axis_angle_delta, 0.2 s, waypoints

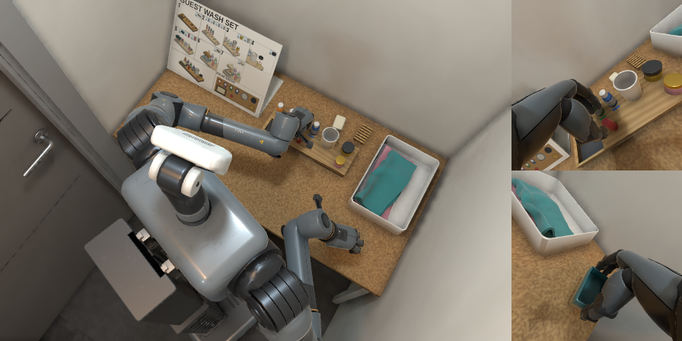R 380 -207 76, -1 0 -100, 63 -77 0, 75, tips 17 1 124, 28 93 125, 6 93 125, -16 88 121. L 537 142 108, 0 0 -100, -96 -28 0, 36, tips 17 -20 124, 26 -72 125, 6 -73 125, -15 -73 121. Base. Camera -6 -244 1408, 24 27 -93, 76 -66 0

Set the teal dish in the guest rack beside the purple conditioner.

right position: 0.3 0.8 1.8; rotation: 0.00 0.00 1.00 2.0; gripper: 6.1; thumb: 0.1 1.4 0.1; index: -0.1 -1.0 0.0; middle: 0.0 -0.5 0.0; ring: 0.0 0.0 0.0
left position: -0.6 0.4 1.2; rotation: 0.00 0.00 -1.00 3.5; gripper: 3.6; thumb: 0.0 0.0 0.0; index: 0.0 0.0 0.0; middle: 0.0 0.0 0.0; ring: 0.0 0.0 0.0
base: 0.0 0.0 0.0
